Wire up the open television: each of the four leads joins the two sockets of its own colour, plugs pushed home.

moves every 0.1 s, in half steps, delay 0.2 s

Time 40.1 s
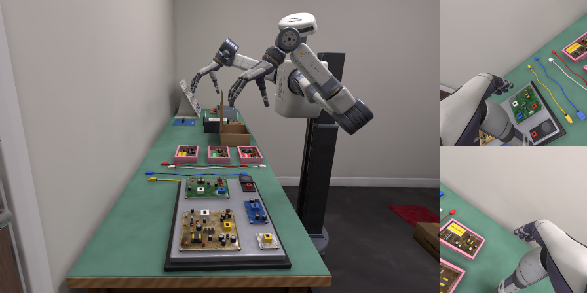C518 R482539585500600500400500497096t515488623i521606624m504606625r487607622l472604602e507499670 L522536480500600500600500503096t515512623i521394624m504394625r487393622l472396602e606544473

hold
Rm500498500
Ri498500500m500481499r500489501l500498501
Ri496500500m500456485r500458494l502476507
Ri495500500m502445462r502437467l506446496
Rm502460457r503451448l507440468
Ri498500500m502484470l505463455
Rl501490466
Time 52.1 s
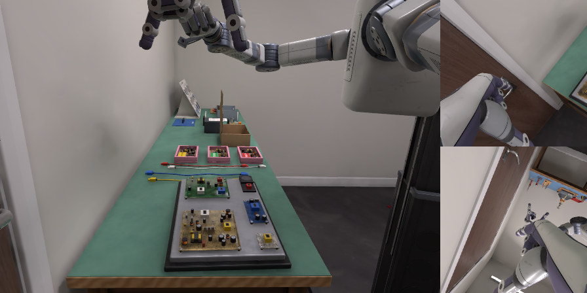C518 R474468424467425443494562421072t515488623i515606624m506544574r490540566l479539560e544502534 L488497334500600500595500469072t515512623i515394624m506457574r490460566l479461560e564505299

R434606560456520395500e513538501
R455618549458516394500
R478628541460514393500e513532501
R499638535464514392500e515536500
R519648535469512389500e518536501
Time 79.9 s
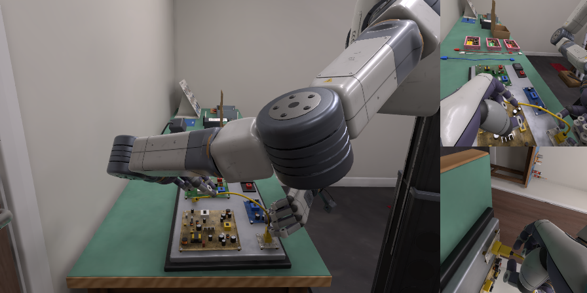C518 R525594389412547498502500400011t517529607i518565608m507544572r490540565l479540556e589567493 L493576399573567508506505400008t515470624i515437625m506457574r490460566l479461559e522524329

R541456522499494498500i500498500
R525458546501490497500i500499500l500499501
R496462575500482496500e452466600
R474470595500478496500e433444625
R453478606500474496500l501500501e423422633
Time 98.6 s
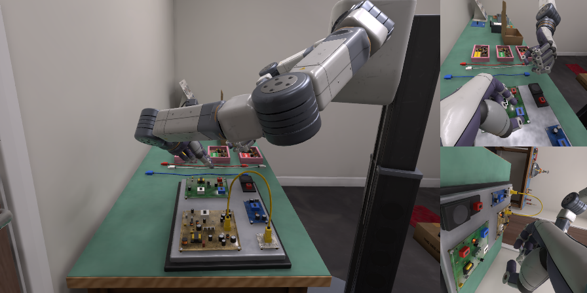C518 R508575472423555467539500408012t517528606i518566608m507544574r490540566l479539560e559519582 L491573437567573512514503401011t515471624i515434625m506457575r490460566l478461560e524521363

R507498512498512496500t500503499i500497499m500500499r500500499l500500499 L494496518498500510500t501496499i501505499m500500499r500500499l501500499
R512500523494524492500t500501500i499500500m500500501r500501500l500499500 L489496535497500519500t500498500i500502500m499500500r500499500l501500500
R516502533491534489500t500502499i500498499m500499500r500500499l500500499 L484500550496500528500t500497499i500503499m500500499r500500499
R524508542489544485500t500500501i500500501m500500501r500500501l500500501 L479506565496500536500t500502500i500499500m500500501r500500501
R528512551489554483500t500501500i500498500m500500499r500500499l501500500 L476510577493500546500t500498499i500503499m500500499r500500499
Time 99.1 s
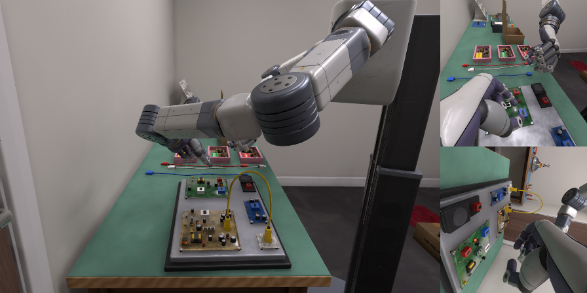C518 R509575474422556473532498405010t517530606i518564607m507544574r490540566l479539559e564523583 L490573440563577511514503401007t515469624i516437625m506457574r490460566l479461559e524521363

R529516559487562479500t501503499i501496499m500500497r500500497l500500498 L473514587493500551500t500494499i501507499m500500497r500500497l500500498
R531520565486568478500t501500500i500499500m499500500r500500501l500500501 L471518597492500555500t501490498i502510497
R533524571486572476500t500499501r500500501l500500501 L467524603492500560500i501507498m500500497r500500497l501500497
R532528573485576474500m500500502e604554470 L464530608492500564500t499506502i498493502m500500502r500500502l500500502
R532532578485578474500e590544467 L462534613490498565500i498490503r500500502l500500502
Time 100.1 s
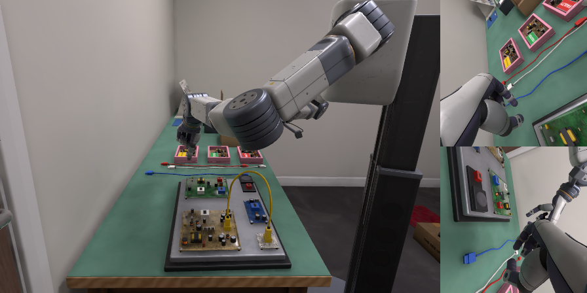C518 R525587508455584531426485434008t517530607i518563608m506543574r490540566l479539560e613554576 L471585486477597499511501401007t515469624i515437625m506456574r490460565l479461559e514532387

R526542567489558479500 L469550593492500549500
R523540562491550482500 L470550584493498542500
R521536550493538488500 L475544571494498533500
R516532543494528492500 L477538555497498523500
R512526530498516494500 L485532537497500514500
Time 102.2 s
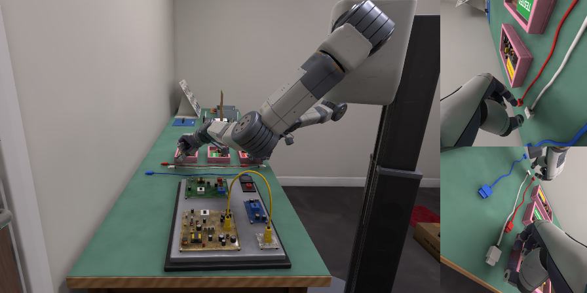C518 R542607535499594534400500497008t517530607i518563608m506543574r490540566l479539560e631554572 L458601520430571493511500401008t515470624i515437625m506456574r490460566l479461560e521549424

R501508491
R501504482
R499500472
R501500467
R500500470
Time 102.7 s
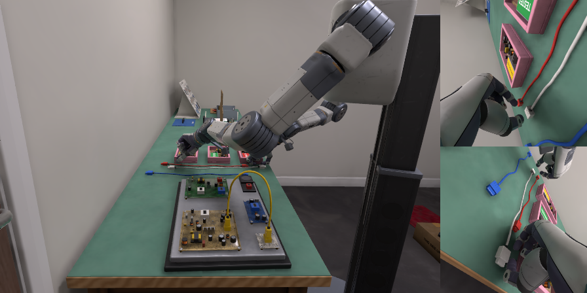C518 R542612533499594534400500497008t517530607i518563608m506543574r490540566l479539560e631555571 L458601520430571492511500401008t515470624i515437625m506456574r490460566l479461560e521549424

R501500471
R502500478
R500496485
R500472496
R499450503
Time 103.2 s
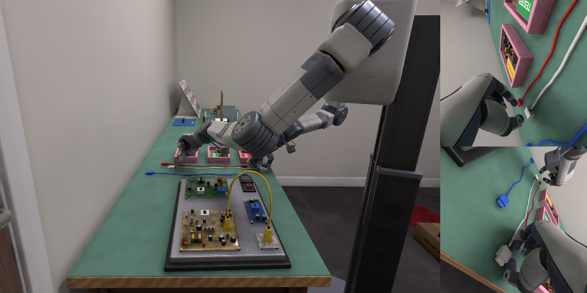C518 R542612527499594534400500497008t517530607i518563608m506543574r490540566l479539560e630558565 L458601520430571492511500401008t515470624i515437625m506456574r490460566l479461560e521549424

R500452504496492495500
R499474503490482491500
R494488500481466484500e473464565
R491492499473452477500
R490490498466440471500
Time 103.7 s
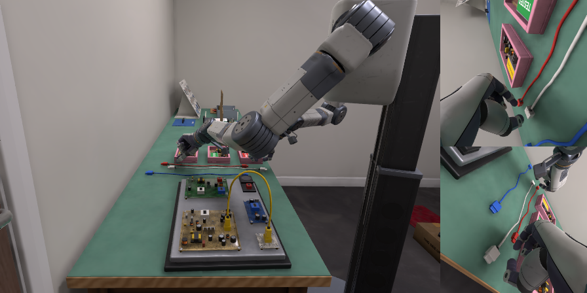C518 R543604526500595533400502494008t517530607i518563608m506543574r490540566l479539560e629557569 L458601520430571493511500401008t515470624i515437625m506456574r490460566l479461560e521549424

R490492498461434469500
R488494498461434469500
R488498496461434469500e431456544
R485502495461434469500e433488510
R484506493458432467500e425510486
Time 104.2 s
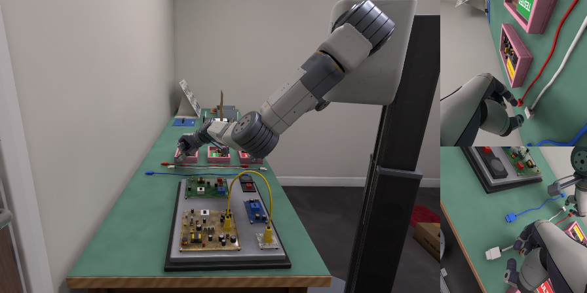C518 R541603524511599511415515449008t517530607i518563608m506543574r490540566l479539560e616543588 L458601520430571492511500401008t515470624i515437625m506456574r490460566l479461560e521549424

R484508492458434467500
R485510491464442471500
R490512491472454479500
R495510493482470488500
R498508494491484493500
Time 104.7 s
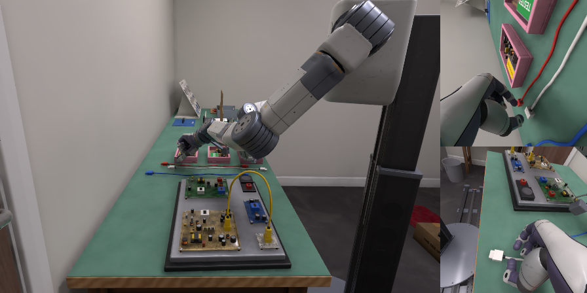C518 R539604522539592491463506407008t517530607i518563608m506543574r490540566l479539560e597544585 L458601520430571492511500401008t515470624i515437625m506456574r490460566l479461560e521549424

R499506498
hold
hold
R500500500
hold
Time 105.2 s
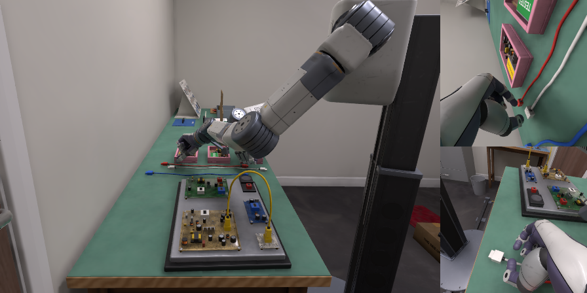C518 R538606521546588489477500403008t517530607i518563608m506543574r490540566l479539560e591546581 L458601520430571492511500401008t515470624i515437625m506456574r490460566l479461560e521549424

R506508498500500496500 L497508499
R514520496499498492500 L490520498500504500500
R517528493498498490500 L488530498
R513530495499498492500 L490530498500504500500
R507528495 L496528500
R504524498 L498522501
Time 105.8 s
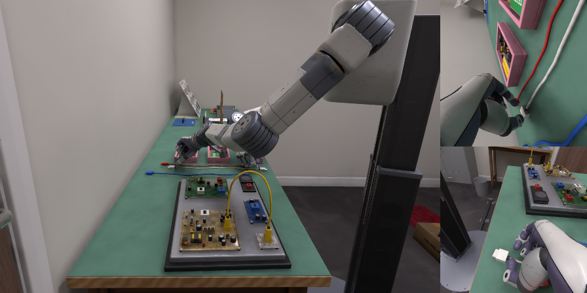C518 R540609520550586489478500402008t517530607i518563608m506543574r490540566l479539560e590547580 L456605519430571494509500400008t515470624i515437625m506456574r490460566l479461560e521549424

R500518500 L501518502
R501512502 L500512500
R500506500
Lt501500500
R500504500499500498500
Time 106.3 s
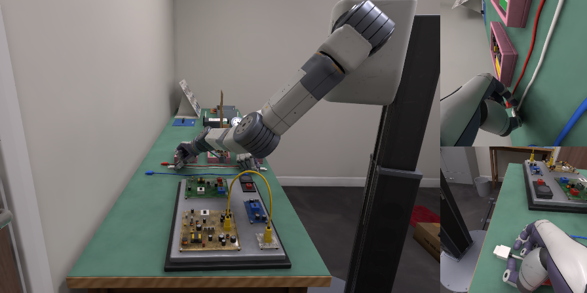C518 R541614520551585489479500402008t518530606i518563608m506543574r490540566l479539560e590549577 L456609520430571494508500400008t514470624i515437625m506456574r490460566l479461560e522550426

Ri500501500
hold
Rt499505500i500496501 Lt501495500i501504500
hold
Ri500495500 Lt501494500i501505500
Rt500502500i501495500 Lt500495500i500506500
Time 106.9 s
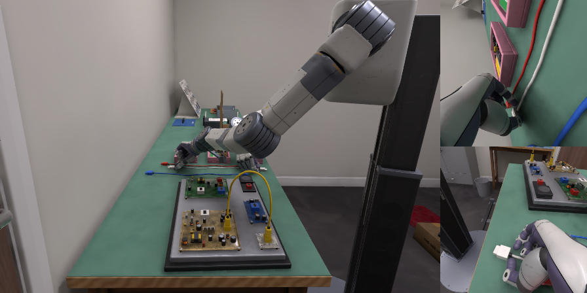C518 R541614520552585489479500402006t518532606i518562608m506543574r490540566l479539560e590549577 L456609520430571494508500400006t515468625i515437626m506456574r490460566l479461560e522550426

Ri501495500 Lt500495500i501507500
Rt500501500i501495500 L499504498498500501500t500495500i501508500
Rt500496500i500495500 Lt500495500i501509499
Ri500495499 Lt500496499
Ri501495499 Lt500491497i502513496m500500498r500500499l500500499
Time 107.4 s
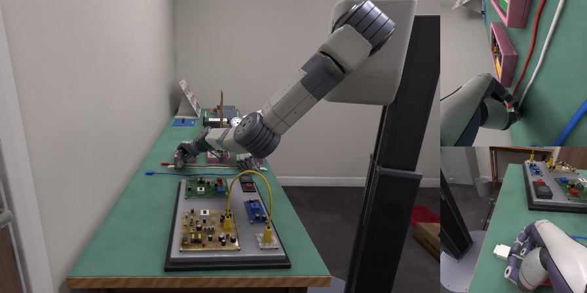C518 R541614520552585489479500402000t518536606i519555608m506543574r490540566l479539560e590549577 L456609520429570495508500400000t515461625i516442627m506456574r490460566l479461560e522550426

Ri501495499 Lt501490497i502514496m500500497r500500497l501500497
Lm500500497
Rt500500501i500499500 Lt501488496i502514495m500500497r500500497l501499497
Rt500504499i500497498m500500499r500500499l500500499 Lt501487496i503515495m500500497r500500497l501500497
Rt500506498i501495497m500500497r500500497l501500497 Lt501485495i503517494m500500497r500500497l500500498
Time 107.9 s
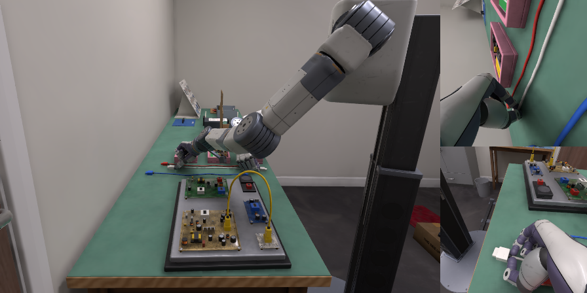C518 R541614520552585489479500402000t518532606i520550608m506543574r490540566l479539560e590549577 L456609520429570494508500400000t515461625i516445627m506456572r490460563l479461557e522550426

Rt500507497i501494496 Lm500500497r500500497l500500498
Rm500500497r500500497l501500497
Rt500506497m500500497r500500497 Lt501486495m500500497r500499497l500499498
R500504500m500500497r500500497l500500498
Rm500500497r500500497l500500498 Lm500500497l500499498
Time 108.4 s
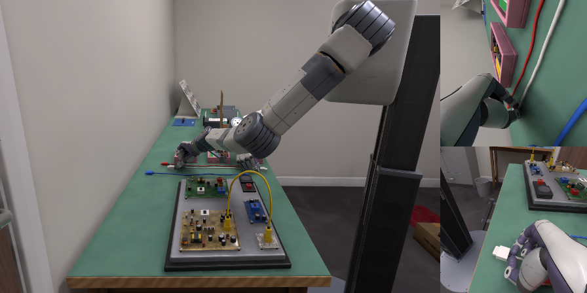C518 R541614520552585489479500402000t518535606i519551608m507544570r490540562l479539556e590549577 L456609520429570494508500400000t515460625i516444627m506456567r491460559l479461554e522550426

Lm500499498r499499499
Ri501493496m500500497r500501497l500501498
R500500500 L497500499
R500494500m500500497l500501498 L497494499m500499499r500499499l500499499
R502480499501500502500m500501498r499501499 L497488499501500497500t501487495i503516494
